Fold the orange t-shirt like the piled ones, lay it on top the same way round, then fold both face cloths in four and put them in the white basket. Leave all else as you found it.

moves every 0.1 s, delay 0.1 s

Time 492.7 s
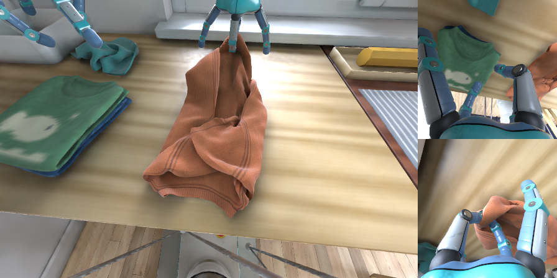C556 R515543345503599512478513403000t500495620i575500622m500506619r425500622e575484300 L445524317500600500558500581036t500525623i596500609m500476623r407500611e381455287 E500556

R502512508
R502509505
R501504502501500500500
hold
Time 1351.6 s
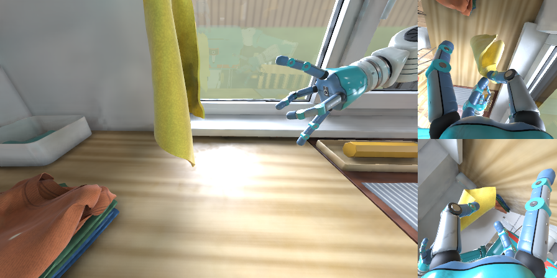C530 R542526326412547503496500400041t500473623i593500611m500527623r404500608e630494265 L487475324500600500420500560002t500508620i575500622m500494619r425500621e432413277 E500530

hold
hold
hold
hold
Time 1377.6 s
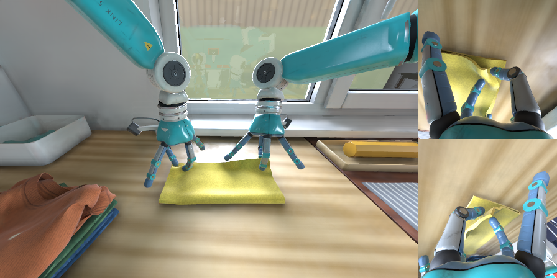C530 R535562326494593464478464409018t500484623i590500614m500515623r410500614e584488295 L483562325503600495420505560022t500518623i592500612m500483623r409500613e440457299 E500530

R501498501507499499500t500497500i503500497m500503500r497500497 L498499501t500503500i503500497m500496500
R500499501506499499500i504500497r496500497 L498498501
R500499502506500500500 L498498501501500501500m500498500
R501499503506500500500i503500498r497500498 L497498502502501501500
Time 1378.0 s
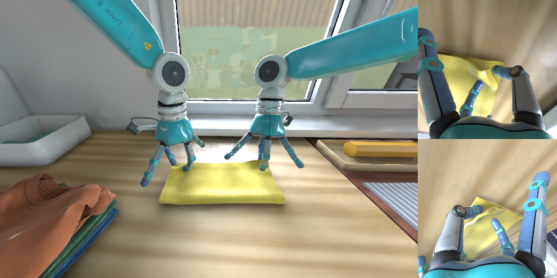C530 R535562327496596473478473406025t500480623i591500613m500519623r409500613e587486295 L482562326502600495420504560030t500521623i596500609m500479623r404500609e440457299 E500530

R501499505505500499500i503500497m500501500r497500497 L496499503t500501500
R501499506505500498500i504500497r496500497 L494499504501501500500
R501499507505500499500 L494498505501501500500
R502498507505500499500 L495498505501501500500
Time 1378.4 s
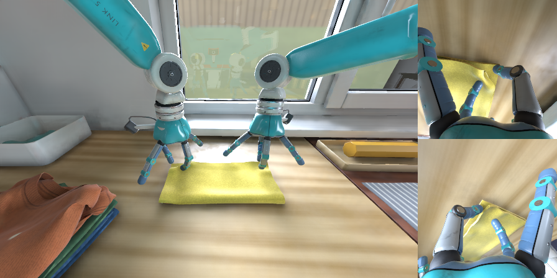C530 R535562330497598481477481404026t500480624i594500610m500520623r405500610e588485295 L480562328501600497421503561031t500522623i596500608m500478623r404500609e440456299 E500530

R502498506504500499500t500499500m500501500 L495498505501501501500m500499500
R501499506504500499500 L494498505501501501500
R501499506505500499500 L494498504
R501498506505500499500 L495499504501501500500
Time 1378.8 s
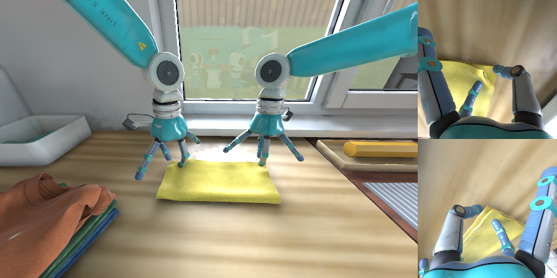C530 R536562334499599487477487404027t500479624i596500609m500521623r404500609e588484295 L478561330500600498422501562032t500522623i596500608m500477623r404500609e439456299 E500530

R502498506504500499500 L495498504
R502499506503500500500 L495498504501502500500
R502498507503500500500 L495497504
R501498507503500500500 L495497504500501500500
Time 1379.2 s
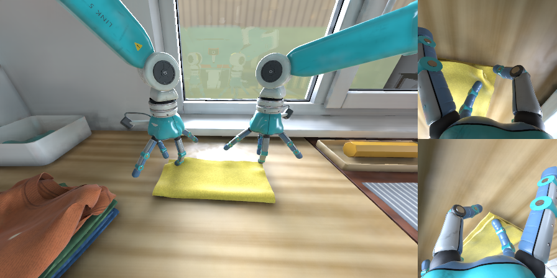C530 R537562337499600493477493403028t500479624i596500609m500521623r404500609e588484295 L476561332500600500423501564032t500522623i596500608m500477623r404500609e437457299 E500530

R501498506503500500500 L495497505500502500500
R501498506503500500500 L495497504
R502497506503500500500 L495497504500502500500
R502497506503500500500 L495497504
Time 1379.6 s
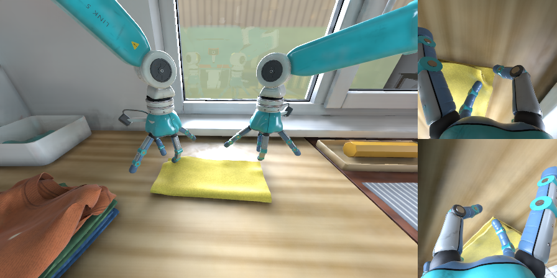C530 R538562340500600497477497403028t500479624i596500609m500521623r404500609e588484295 L473560335500600499424501566032t500522623i596500608m500477623r404500609e435457299 E500530

R502498506 L495498504500501500500
R501499504501500500500 L496498502
hold
hold
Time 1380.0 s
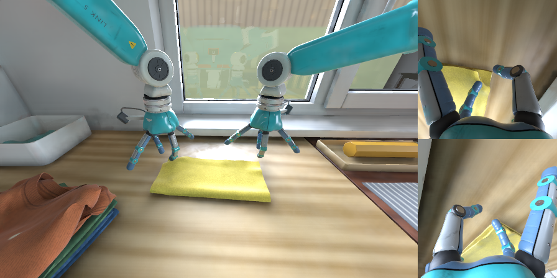C530 R538561342500600500477500403028t500479624i596500609m500521623r404500609e588484295 L472560336500600499425501567032t500522623i596500608m500477623r404500609e433458299 E500530

hold
hold
R501495499500502500500t500499500m500501500 L500496500500503501500t500501500
R502491499500505500500t500498500m500502500e503492500 L499492500501505501500m500499500
R503487499501509499500 L498489500501507500500t500501500
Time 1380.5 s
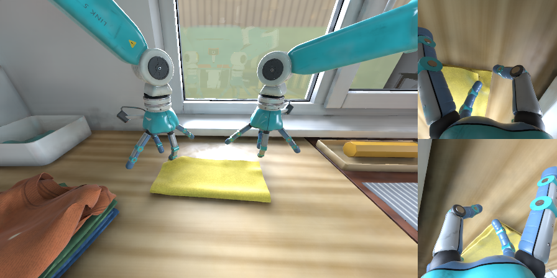C530 R539561342500600500475500403029t500479624i596500609m500521623r404500609e588483295 L472559336499600499427500569033t500523623i596500608m500477623r404500609e433457299 E500530

R503485498500512499500t500497500m500503500 L496487500500509500500t500502500
R503483498500514500500t500497500m500503500 L495484500500512500500m500499500
R504482498500515500500m500503500 L495482500500514500500t500502500m500498500
R504482497500516500500t500497500m500504500 L494482499500514500500
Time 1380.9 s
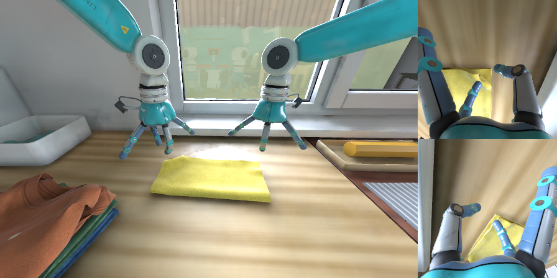C530 R540555342500600500457500410035t500475624i596500609m500524623r404500609e590479295 L470554337499600500439500579036t500525623i596500608m500476623r404500609e431454299 E500530

R503485497500517500500t500497500 L492484499500514500500t500501500
R502488496500516500500t500497500m500503500 L492484500500515500500m500499500
R502489496500515500500t500497500m500503500 L491485500500516500500t500501500m500499500
R501490495500513501500 L490486499500516500500
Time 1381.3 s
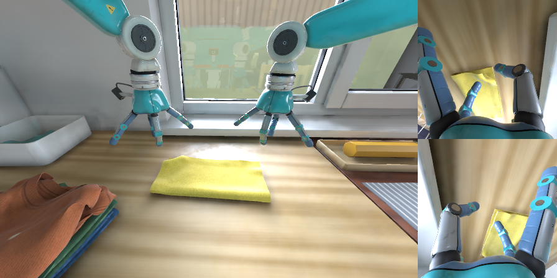C530 R541549341500600500437500423042t500472624i596500609m500528623r404500609e593475295 L467547337500600500458499591038t500526623i596500608m500474623r404500609e426450298 E500530

R501491493499513501500t500498500m500502500 L490486498500516500500t500501500m500499500
R502491492499513501500e508492497 L490486497500517500500t500501500m500499500
R502492491500513502500t500498500m500502500e509492497 L489486497500517500500t500501500m500498500
R501493489500513502500 L488487497500516500500t500501500m500499500
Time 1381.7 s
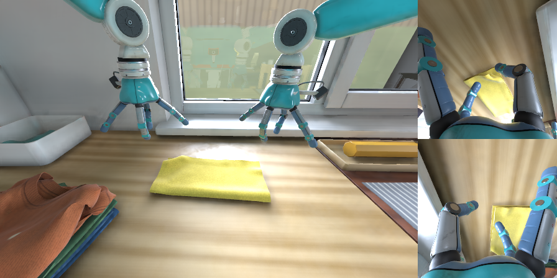C530 R542545338498600500423498437046t500470624i596500609m500530624r404500609e596473294 L462541336499600501482499598041t500527623i596500608m500473623r404500609e420446296 E500530

R501493488499513501500t500498500m500502500 L487487497500516499500t500501500m500499500
R501494487499513501500 L486488496500517500500t500501500
R500494486499514501500t500498500m500502500 L485489496500517500500t500502500m500499500
R500495485499514501500 L485489495500516500500t500501500
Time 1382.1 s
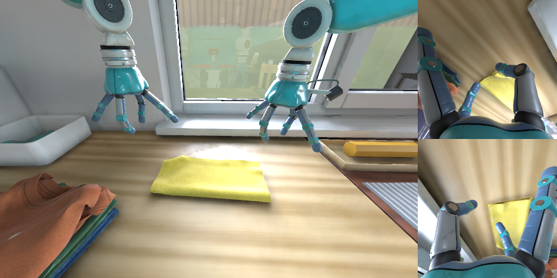C530 R542543333496600500412496453051t500468624i596500609m500532624r404500609e600471292 L456537335500600501507499600043t500528623i596500608m500472623r404500609e413444294 E500530

R500495485500513501500t500498500m500502500 L484489495499516500500t500501500m500499500
R500496485500511501500 L485491496499515500500
R501497487500510501500 L488493496500512500500
R500498490499508501500 L491494496500509500500
